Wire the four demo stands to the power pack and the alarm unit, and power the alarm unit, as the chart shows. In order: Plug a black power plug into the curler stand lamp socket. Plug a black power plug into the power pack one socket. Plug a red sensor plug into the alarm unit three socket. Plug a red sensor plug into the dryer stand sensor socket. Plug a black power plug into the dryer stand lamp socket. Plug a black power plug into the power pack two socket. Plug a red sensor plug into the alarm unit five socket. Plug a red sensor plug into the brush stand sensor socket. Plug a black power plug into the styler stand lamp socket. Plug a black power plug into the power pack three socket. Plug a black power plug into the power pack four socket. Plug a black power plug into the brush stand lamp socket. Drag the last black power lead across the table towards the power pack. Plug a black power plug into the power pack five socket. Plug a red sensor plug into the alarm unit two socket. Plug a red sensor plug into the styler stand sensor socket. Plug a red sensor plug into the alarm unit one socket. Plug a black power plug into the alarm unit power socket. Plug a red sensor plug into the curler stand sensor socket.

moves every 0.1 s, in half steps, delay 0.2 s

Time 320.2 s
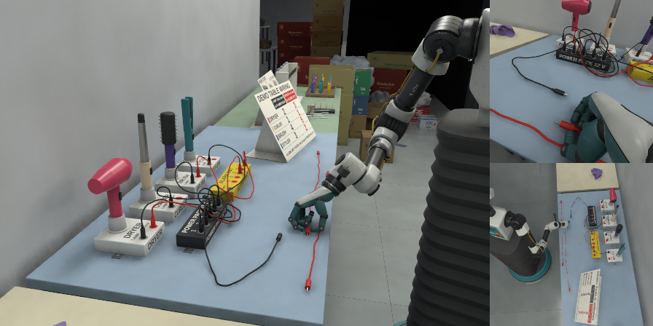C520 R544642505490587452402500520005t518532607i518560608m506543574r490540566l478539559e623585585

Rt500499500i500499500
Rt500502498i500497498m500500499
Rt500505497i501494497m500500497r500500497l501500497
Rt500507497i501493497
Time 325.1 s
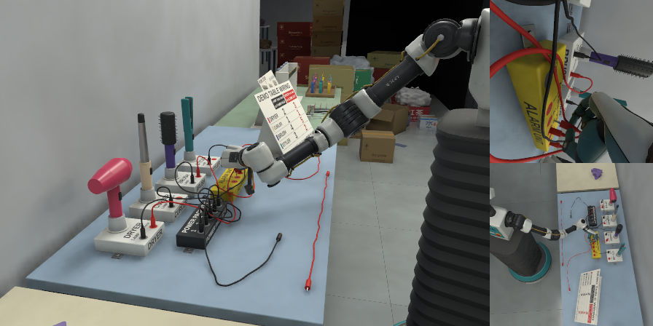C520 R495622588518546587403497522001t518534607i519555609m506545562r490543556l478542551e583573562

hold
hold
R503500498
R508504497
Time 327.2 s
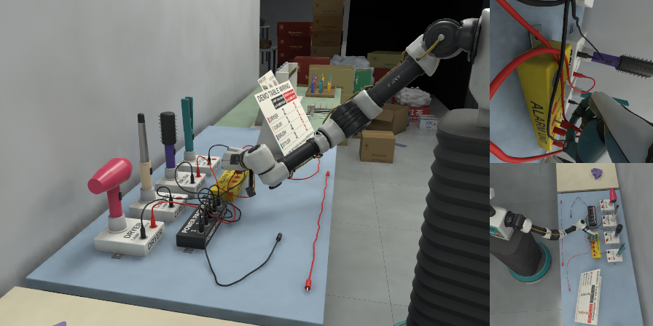C520 R495624588518546587403497522000t517535606i519556609m506545562r490543556l478542551e583574562

R508492494t501508496i502491495
R506496495
Rt501509495
hold
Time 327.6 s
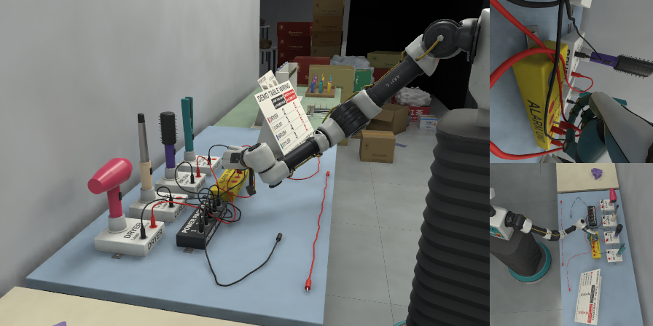C520 R496622587518546587403497522001t517535607i521556609m506545562r490543556l478542551e584574563

hold
hold
hold
R502498499
R500502497
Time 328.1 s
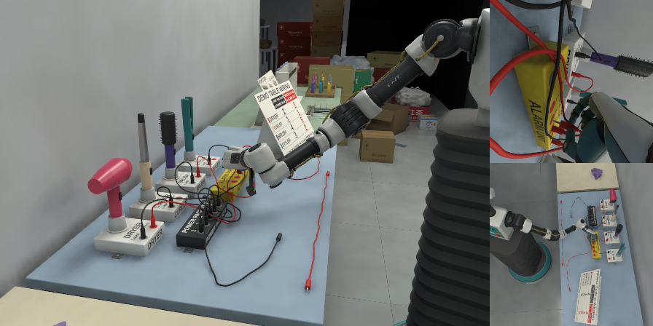C520 R496623587518546587403497522001t517535607i520556609m506545562r490543556l478542551e584574563

R499506496
R500506497
R502504499
Rt502511494i501489493
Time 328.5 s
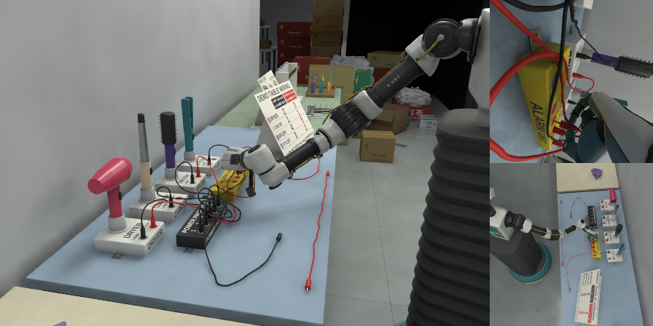C520 R495624587518546587403497522001t517535607i520556609m506545562r490543556l478542551e583574561

Rt503513493i501487492
R504504499t503514492i502486491
Rt504516491i503485490
Rt504517490i503483489
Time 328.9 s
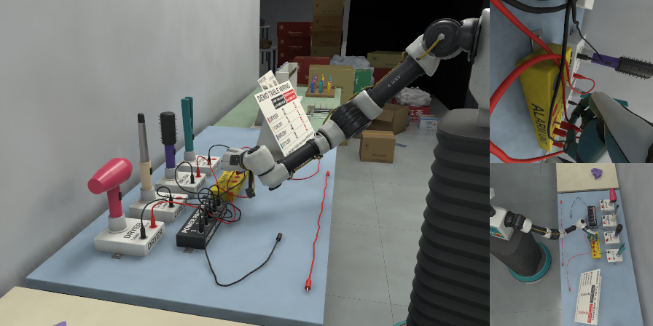C520 R495624587518546587403496522001t516535606i519556609m506545562r490543556l478542551e583574560

Rt504518489i504483488
hold
hold
R504496499
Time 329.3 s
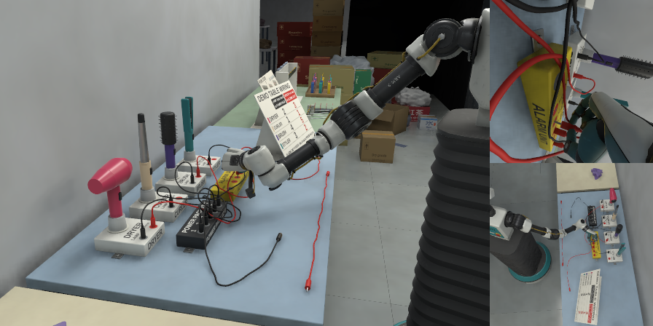C520 R495624587518546587403496522001t515535606i519556609m506545562r490543556l478542551e583574560

R504490499
R503486500
R503484500t503516491i503484489
R501488504t502511494i502488493
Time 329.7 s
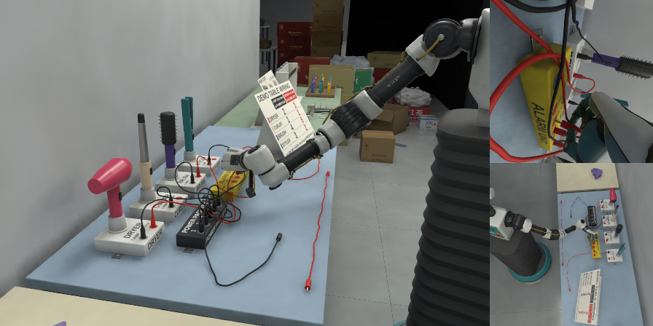C520 R495624587518546587403497522000t516535606i519555609m506545562r490543556l478542551e583574561

R498492511t502509496i502491495
hold
hold
hold
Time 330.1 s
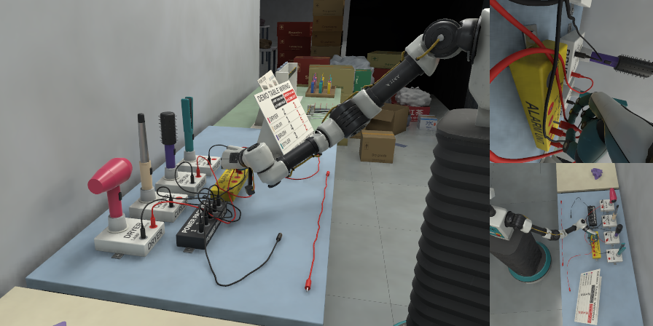C520 R495622588518546587403497522001t517535607i521555609m506545562r490543556l478542551e583573562

hold
hold
R503496500
R501502502
R502506503
